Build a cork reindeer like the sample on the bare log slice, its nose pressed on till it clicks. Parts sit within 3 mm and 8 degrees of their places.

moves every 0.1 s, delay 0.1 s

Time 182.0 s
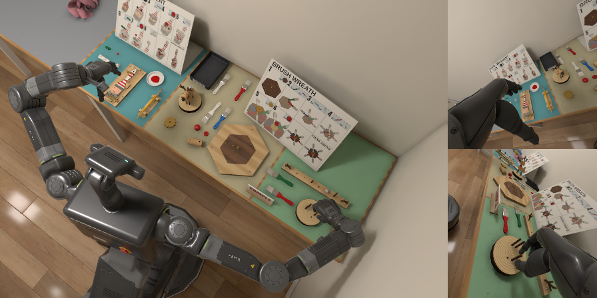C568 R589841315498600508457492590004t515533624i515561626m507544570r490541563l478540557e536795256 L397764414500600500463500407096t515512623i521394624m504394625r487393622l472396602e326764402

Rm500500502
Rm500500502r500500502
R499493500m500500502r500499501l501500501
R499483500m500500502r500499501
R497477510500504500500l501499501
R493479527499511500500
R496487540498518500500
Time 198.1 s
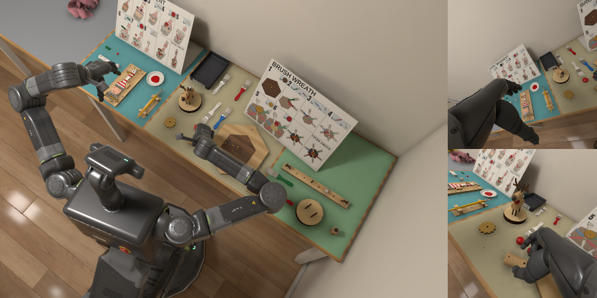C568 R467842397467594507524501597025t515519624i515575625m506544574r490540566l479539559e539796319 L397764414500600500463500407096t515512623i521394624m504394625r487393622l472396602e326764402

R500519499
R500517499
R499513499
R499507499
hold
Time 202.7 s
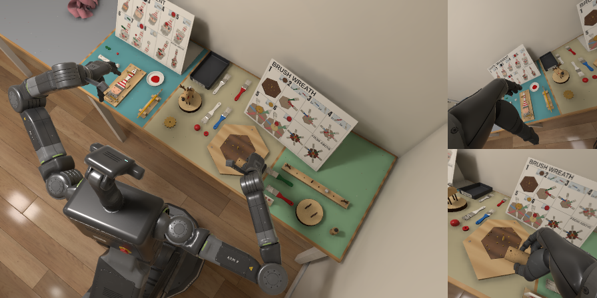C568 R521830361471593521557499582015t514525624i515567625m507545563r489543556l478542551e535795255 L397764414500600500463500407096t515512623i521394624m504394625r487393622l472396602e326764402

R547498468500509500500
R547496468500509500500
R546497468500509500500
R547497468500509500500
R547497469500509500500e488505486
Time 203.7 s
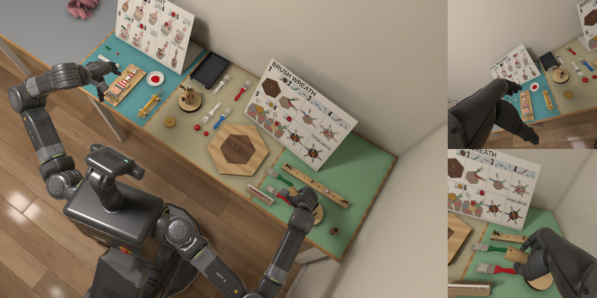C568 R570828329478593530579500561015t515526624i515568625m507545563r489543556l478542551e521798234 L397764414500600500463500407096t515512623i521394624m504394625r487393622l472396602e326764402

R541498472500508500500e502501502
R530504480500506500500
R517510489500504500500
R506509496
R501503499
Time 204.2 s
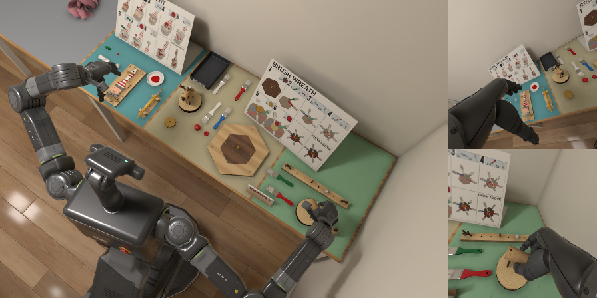C568 R586830318480592533585500552015t515526624i515568626m507545563r489543556l478542551e521799235 L397764414500600500463500407096t515512623i521394624m504394625r487393622l472396602e326764402

hold
hold
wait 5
R498499501
hold
R499498501
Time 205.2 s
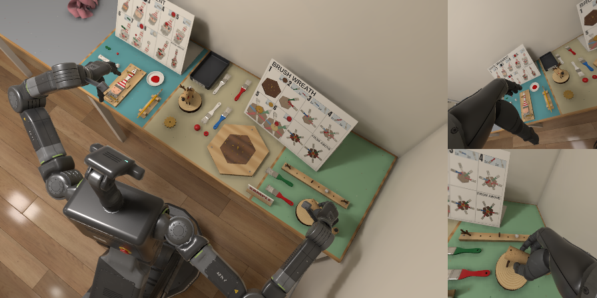C568 R586831318480592533585500552015t515526624i515568626m507545563r489543556l478542551e521799234 L397764414500600500463500407096t515512623i521394624m504394625r487393622l472396602e326764402

hold
hold
hold
Rt500511497i502489497
hold
hold
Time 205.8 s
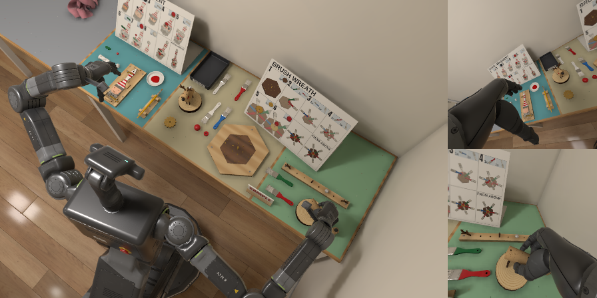C568 R586830318480592533586500552015t515526624i515567625m507545563r489543556l478542551e521799234 L397764414500600500463500407096t515512623i521394624m504394625r487393622l472396602e326764402

R498505500501500499500
R498511500
R498512500
R498508500
R499505500
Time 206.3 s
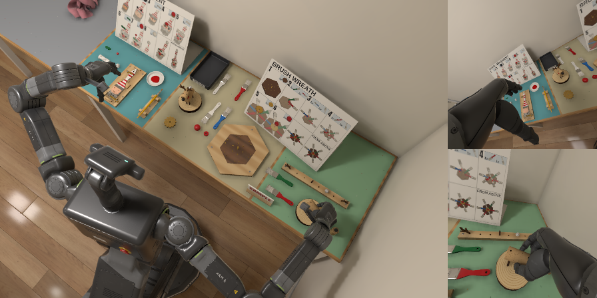C568 R586834318481592533586499552015t514526624i516567625m507545563r489543556l478542551e520799234 L397764414500600500463500407096t515512623i521394624m504394625r487393622l472396602e326764402

R499502500
R499502501
R499502501
hold
hold
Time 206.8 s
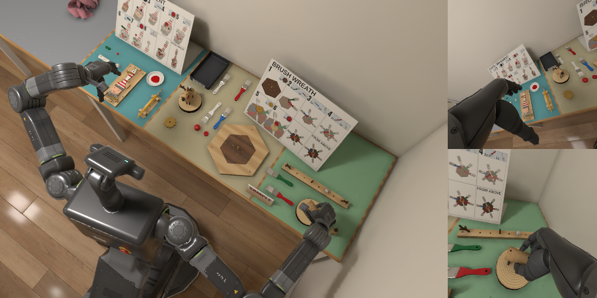C568 R585836318481592533586499552015t514526624i516567625m507545563r489543556l478542551e520799233 L397764414500600500463500407096t515512623i521394624m504394625r487393622l472396602e326764402

hold
hold
R499502500
R499505500
R499505500
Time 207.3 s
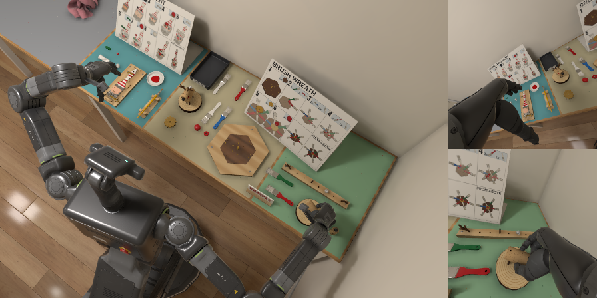C568 R585837318481592533586499552015t514526624i516567625m507545563r489543556l478542551e520799233 L397764414500600500463500407096t515512623i521394624m504394625r487393622l472396602e326764402

hold
Rt502511497
hold
hold
hold
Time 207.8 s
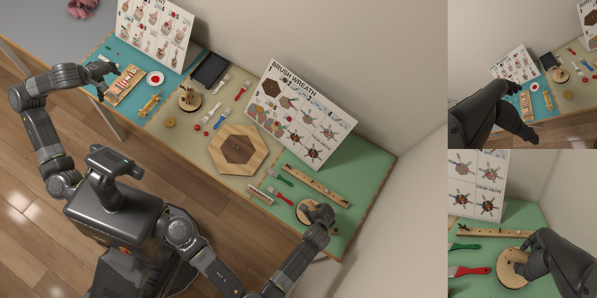C568 R585838318481592533586499552015t515526624i516567625m507545563r489543556l478542551e520799233 L397764414500600500463500407096t515512623i521394624m504394625r487393622l472396602e326764402

hold
Rt500505499i500495499
Rt499500500i500499500
Rt500499500i500501500
Rt500499500i500502500
Rt500498500i500502500
Rt500497500i500502500
Rt500496500i500504500m500499504r500498504l501498502
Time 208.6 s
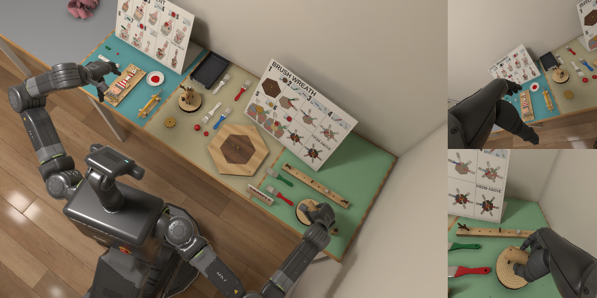C568 R585838318481592533586499552019t515524624i515570626m507545563r489543556l478542551e520799233 L397764414500600500463500407096t515512623i521394624m504394625r487393622l472396602e326764402

Rm500498507r500499504l500499503
Rt500498500m500498507r500498507l501498505
Rm499500506l500500504
Rr500500503l500500502
Rm500501503r500500502l500500502
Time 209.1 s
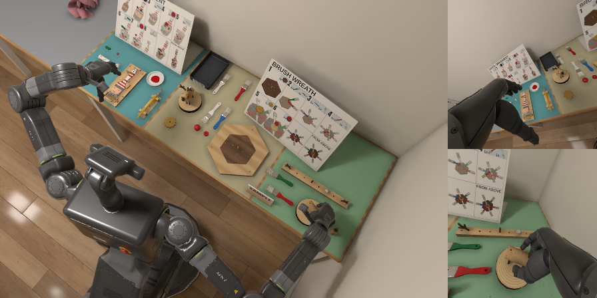C568 R585838318481592533586499552024t515520624i515574626m506543572r490540563l478540557e519799233 L397764414500600500463500407096t515512623i521394624m504394625r487393622l472396602e326764402

Rr500500502
hold
R499495500r500500501l501500501
R499488500r500500501
R499483500
R498483501l500499501
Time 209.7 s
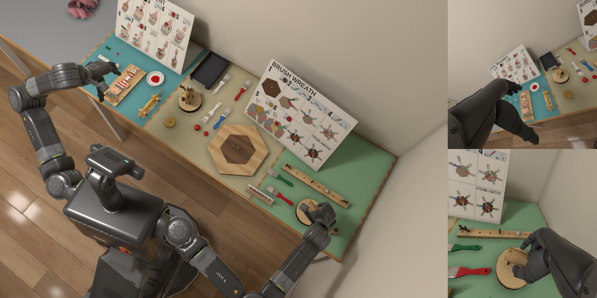C568 R585836318481592533586499552024t515520624i516574626m506544574r490541566l479540559e519799233 L397764414500600500463500407096t515512623i521394624m504394625r487393622l472396602e326764402

R499487501
R499493501
hold
R499499500
hold
R499498501t500502501i500497500
R500491505499500499500t500508501i500491500e504502504
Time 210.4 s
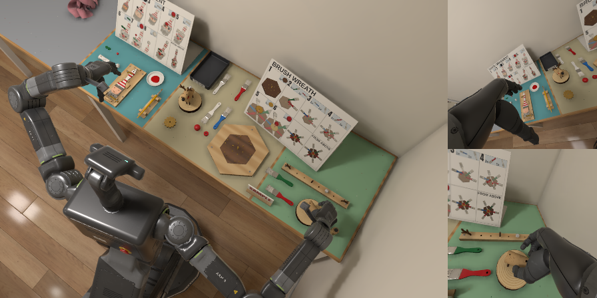C568 R585832318481592533586499552024t515520624i516574626m506544574r490540566l478539560e520798234 L397764414500600500463500407096t515512623i521394624m504394625r487393622l472396602e326764402

R500485512497501498500t500511500i500488500
R501486522494502496500t500505499i500495499
R502494529491502495500t501518495i502483495m500500498r500500498l501501498
R503498533490502495500t500503500i500497500m499500500r501500500l501500500
R504498533490503495500m500500501r500500501
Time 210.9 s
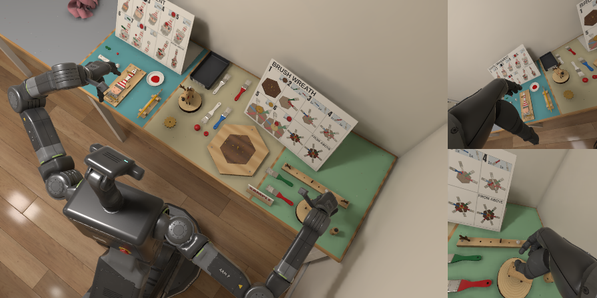C568 R586828326486595526586499550005t516532623i516561624m507544574r490540566l478539559e525796239 L397764414500600500463500407096t515512623i521394624m504394625r487393622l472396602e326764402

R503498533490504495500t500502499i500497499m500500501r500500501
R503499533490503495500t502520493i503480492m500500497r500500497l500500498
R502501532490503495500t499498501i499503501m499500500r500499500l500501500
R502504530491503495500t499492503m500500501r500500501l500500501
R502510525492502495500
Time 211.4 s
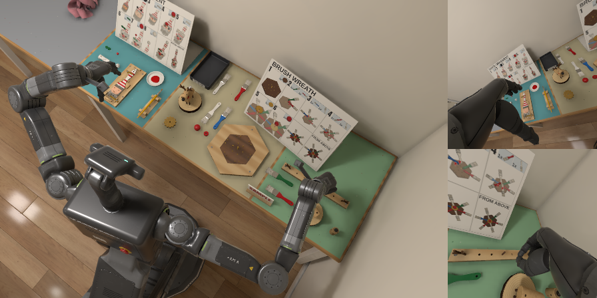C568 R589828343495600508589500545000t515538623i516555624m506544573r490540565l479539559e536794256 L397764414500600500463500407096t515512623i521394624m504394625r487393622l472396602e326764402

R502515520494501496500
R501520512496501497500
R499523506
R499523502
R499522500500500500500
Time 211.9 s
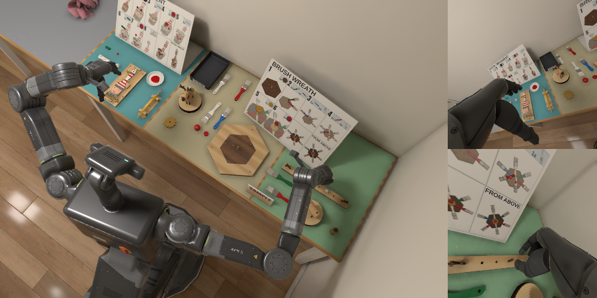C568 R590838351500600500590500543005t515532624i515561625m506544574r490540566l479539560e540794265 L397764414500600500463500407096t515512623i521394624m504394625r487393622l472396602e326764402

R499521499
R499518500
R498510500
hold
R499498499
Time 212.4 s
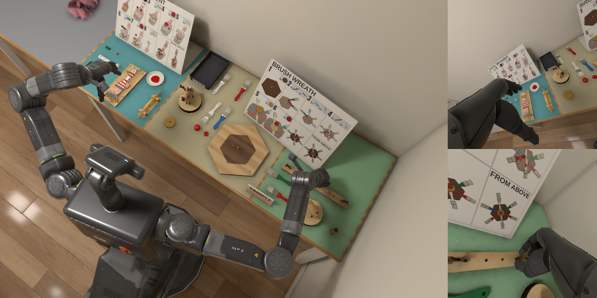C568 R590847351500600500590500543005t515532625i515561625m506544574r490540566l479539560e540795266 L397764414500600500463500407096t515512623i521394624m504394625r487393622l472396602e326764402

hold
hold
hold
hold
hold
hold
R499498499
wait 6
Rt500506500i501495500
hold
Rt500506500i501494500
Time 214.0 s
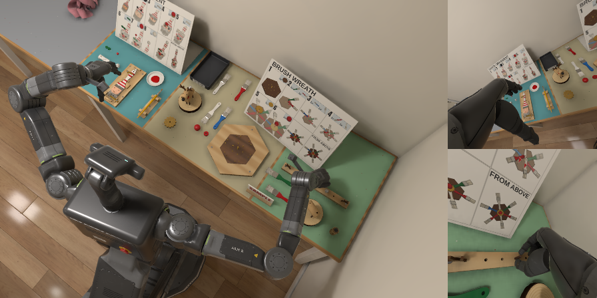C568 R590847350500600500590500543001t515535625i516559626m506544574r490540566l479539560e540795265 L397764414500600500463500407096t515512623i521394624m504394625r487393622l472396602e326764402

Rt500505500i500495500
Rt500501500i500497500
Rt501505498i501494498m500500498r500500498l500500499
Rm500500497r500500497l501500497
Rt500509498i501493498m500500497r500500497
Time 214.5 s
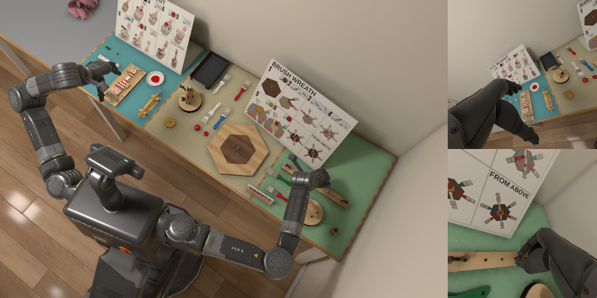C568 R590847350500600500590500543000t515537625i516555626m506544574r490540566l479539560e540795265 L397764414500600500463500407096t515512623i521394624m504394625r487393622l472396602e326764402

Rm500500497r500500497l501500497
Rm500500497r500500497
Rt501507498m500500497r500501498l500501498
R499497499
R499490499
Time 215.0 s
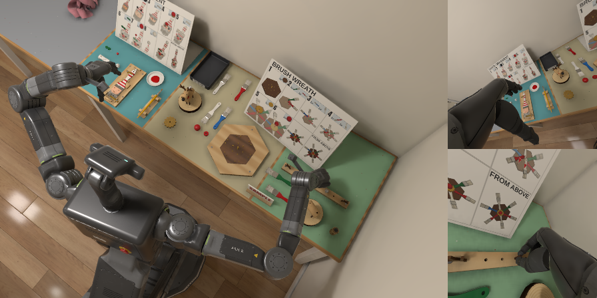C568 R590847350500600500590500543000t514539625i516555626m506544568r490541561l479540555e540795265 L397764414500600500463500407096t515512623i521394624m504394625r487393622l472396602e326764402

R499480500
R498473500r500501499
R498471500
R499470499
R500469498
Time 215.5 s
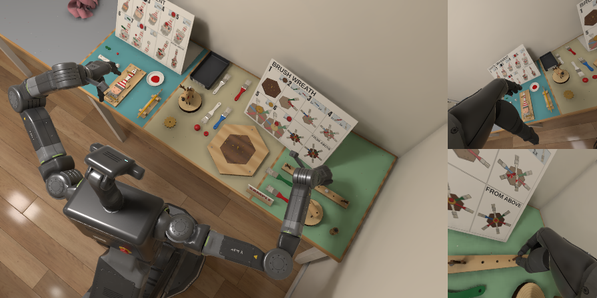C568 R590838350500600500590500543000t515539625i516555626m506544568r490542560l479540555e540794265 L397764414500600500463500407096t515512623i521394624m504394625r487393622l472396602e326764402

R499468494
R498468486
R497473472500500499500
R496480459e488502468
R495487450501501499500e483506461
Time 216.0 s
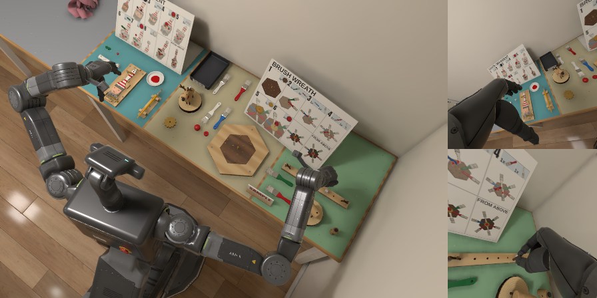C568 R590822343501600500590499543000t515539625i516555626m506544568r490542560l479540555e539793262 L397764414500600500463500407096t515512623i521394624m504394625r487393622l472396602e326764402

R495491448e479505460
R494492448501500499500e476503460
R495495451e476503464
R496502465500500499500e481506474
R498508481
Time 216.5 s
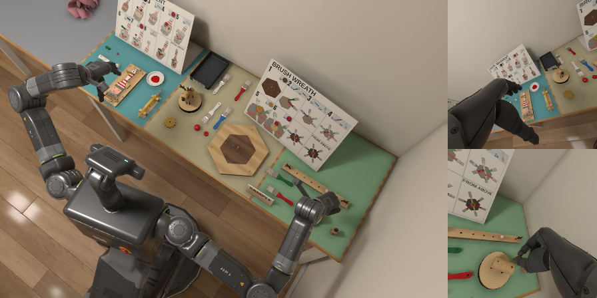C568 R588819317503600502590497543000t515539625i516555626m506544568r490542560l479540555e528795242 L397764414500600500463500407096t515512623i521394624m504394625r487393622l472396602e326764402

R499509493
hold
hold
hold
hold
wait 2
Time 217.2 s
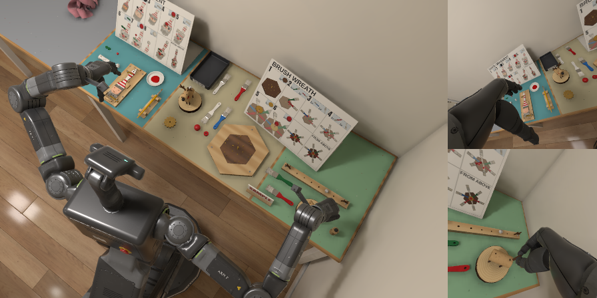C568 R588822314503600501590497543000t515539625i516555626m506544568r490542560l479540555e524796238 L397764414500600500463500407096t515512623i521394624m504394625r487393622l472396602e326764402

hold
hold
R499499501
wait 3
R499502501501500499500
R499506501502500499500
R499508500502500499500
R499507500502500499500
hold
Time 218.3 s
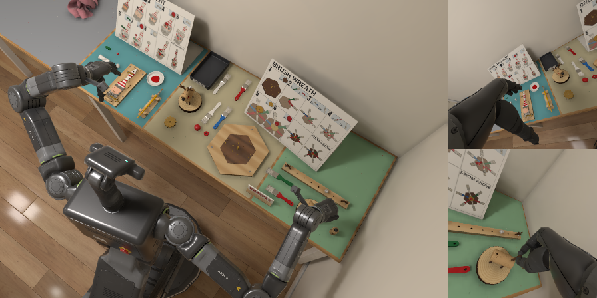C568 R588824315504600503590495543000t515539625i516555626m506544568r490542560l479540555e523797237 L397764414500600500463500407096t515512623i521394624m504394625r487393622l472396602e326764402

R499500500
hold
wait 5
R500500500
R500501500499500499500
R499502500
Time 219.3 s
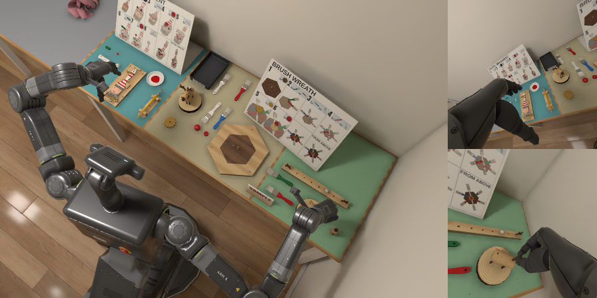C568 R588825315505600505590494543000t515539625i516555626m506544568r490542560l479540555e523797237 L397764414500600500463500407096t515512623i521394624m504394625r487393622l472396602e326764402

R499502500
R499502500
R499501500
hold
R499499500
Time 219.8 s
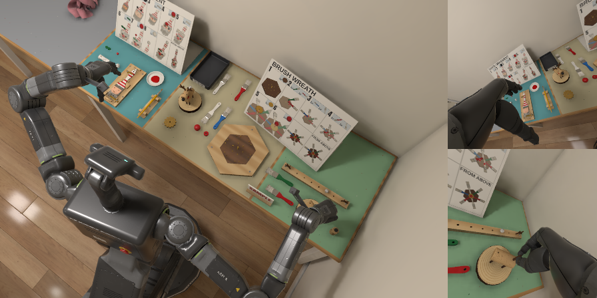C568 R588827314505600504590494543000t515539625i516555626m506544568r490542560l479540555e523797236 L397764414500600500463500407096t515512623i521394624m504394625r487393622l472396602e326764402

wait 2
R499501500
R499504500
R499505500
R499504501
hold
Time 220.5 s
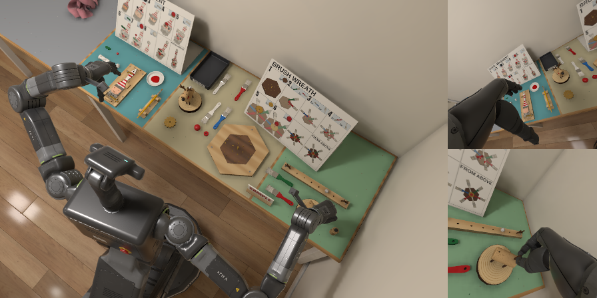C568 R588829314505600504590494543000t515539625i516555626m506544568r490542560l479540555e522797236 L397764414500600500463500407096t515512623i521394624m504394625r487393622l472396602e326764402

R499500500
hold
hold
Rt501503499i501496499
Rt500499500i500499500
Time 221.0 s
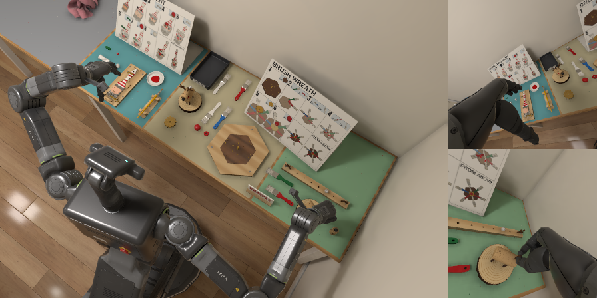C568 R588829314505600504590494543000t515539625i516555626m506544568r490542560l479540555e522797236 L397764414500600500463500407096t515512623i521394624m504394625r487393622l472396602e326764402

Ri500501500
Rt500499500i500502500
Rt500498500i500503500
Rt500497500i499503500
Rt500494499i499506499m500500502r500500502l500500502
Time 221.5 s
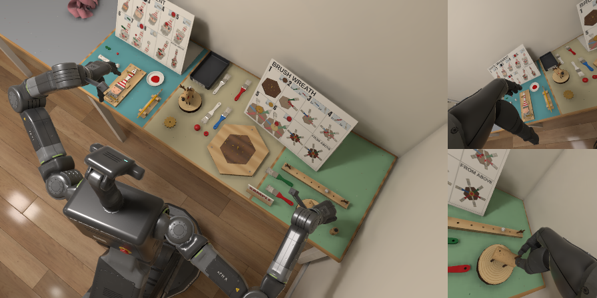C568 R588830314505600504590494543000t514537625i516558627m506544568r490542560l479540555e522797236 L397764414500600500463500407096t515512623i521394624m504394625r487393622l472396602e326764402

Rt500496499i499504499r500498503
Ri500502499m500501503r500498503
Rm500500502r500499503l500500502
Rt501500500m500500502
Rm500500502l500500502
Rm500500502r500500501
hold
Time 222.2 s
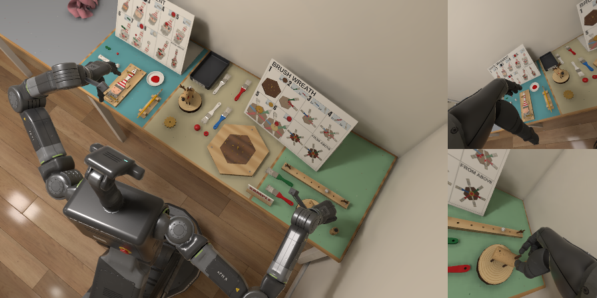C568 R588829314505600504590494543006t515532624i516562625m506544572r491540565l479540558e522797236 L397764414500600500463500407096t515512623i521394624m504394625r487393622l472396602e326764402

R499494501m500499501l500499501
R499487501
R499481500m500500501
R499481500
R499486500
R499492501
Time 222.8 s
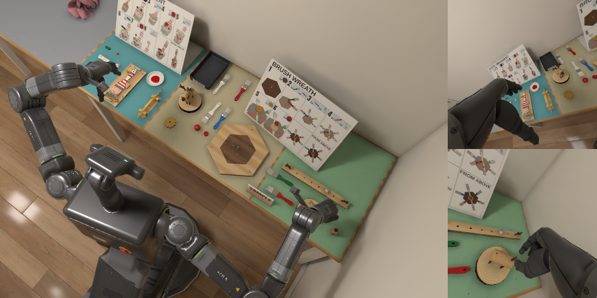C568 R588824314505600504590494543006t515532624i516562625m507544574r491540565l478539560e523796237 L397764414500600500463500407096t515512623i521394624m504394625r487393622l472396602e326764402

hold
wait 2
Rt500499501i500502501
Rt499490502i500513502m499501510
Rt499475502i502527502m498513533
Rt500464499i505534499m497540546
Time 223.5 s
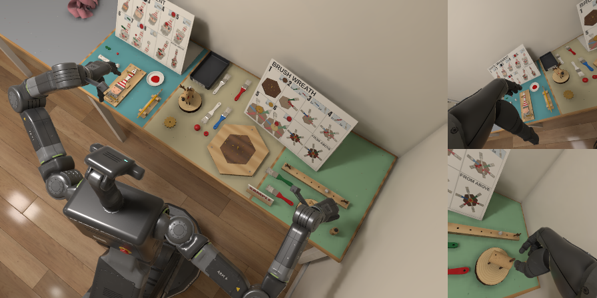C568 R588822314505600504590494543011t515529625i516566626m506544577r491540565l478539560e523796237 L397764414500600500463500407096t515512623i521394624m504394625r487393622l472396602e326764402

Rt501467496i505527497m500559536
Rt501480496i506517496m502543515
Ri504508498m502524502
Rm501509500
Rt500499500
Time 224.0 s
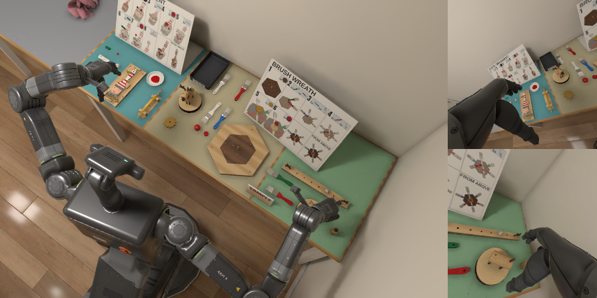C568 R588822314505600504590494543096t515489623i523605624m506601625r491540565l478539560e523796237 L397764414500600500463500407096t515512623i521394624m504394625r487393622l472396602e326764402

hold
hold
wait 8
R499493500t500510502i500491502m500495500
R499486500t500516502i500485502m500489500
R500483501t500516501i500486501m500488500
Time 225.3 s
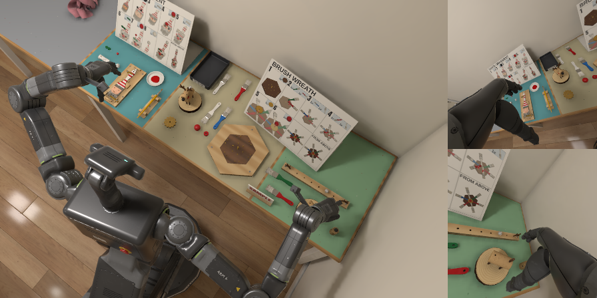C568 R588820314505600504590494543093t515493624i524600625m506603625r491540565l478539560e523796237 L397764414500600500463500407096t515512623i521394624m504394625r487393622l472396602e326764402

R501484504t500511500i500490500m500488500
R503489508499498500500t500510500i500491500m500488500
R505494512498497499500t500512500i500490500m500488500
R507499513497496499500t500512500i500490500m500488500
R507501514497496499500t500510500i500489500m500488500
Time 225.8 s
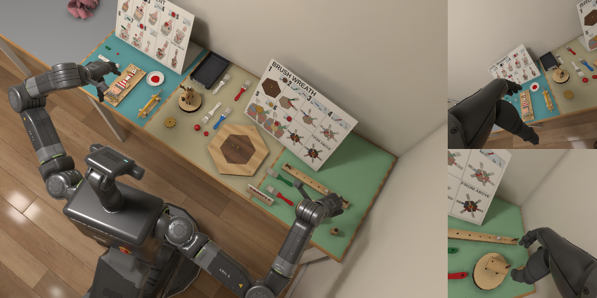C568 R589815317505600503589494545056t515512625i524583626m506585626r491540565l478539560e527795241 L397764414500600500463500407096t515512623i521394624m504394625r487393622l472396602e326764402

R507502514497496499500t500509500i500487500m500488500
R507503514497496499500t500509500i500493500m500489500
R507503513497496499500t500503500i500494500m500494500
R507502513497497499500i500497499m500499499
R507502514497497498500t500506499i500495499m500497499l501500499
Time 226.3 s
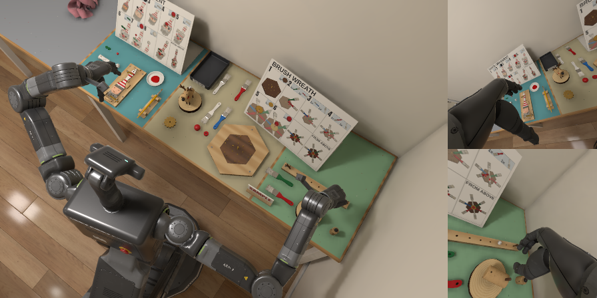C568 R594817324507600497585496552026t515526625i524567626m506567626r491540565l478539560e531794248 L397764414500600500463500407096t515512623i521394624m504394625r487393622l472396602e326764402

R508502514497496498500t500502500i500499500m500499500l501500500
R507502513497496499500t500504499i500498500m500498500
R507502513498496499500t500499500i500501500m501500500
R507503513498496499500
R507503514497496499500
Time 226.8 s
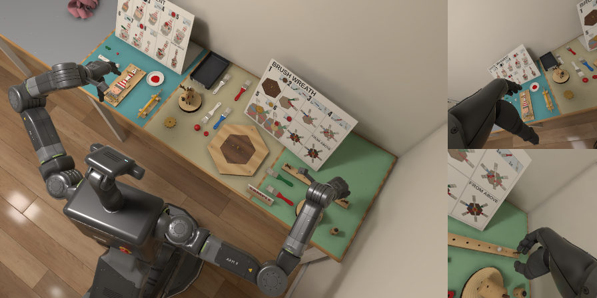C568 R598819331509599493582497557020t515529624i524564625m506566625r491540566l479539560e535793255 L397764414500600500463500407096t515512623i521394624m504394625r487393622l472396602e326764402

R507504514497496499500
R507506514497497499500
R506510513498497499500
R505512512498497499500
R505516509498497499500
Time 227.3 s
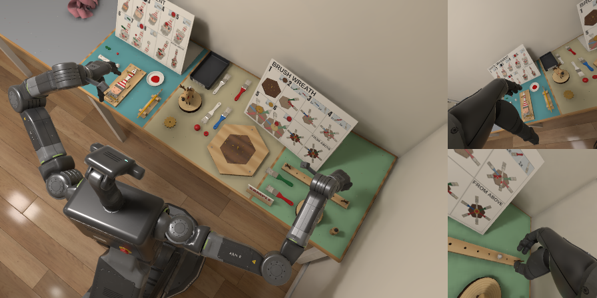C568 R602823338510599488578499563022t515528624i524565625m507566625r491540566l479539560e539793263 L397764414500600500463500407096t515512623i521394624m504394625r487393622l472396602e326764402

R503519507498498499500
R501522503499499499500
R500524501
R499525499
R499525499
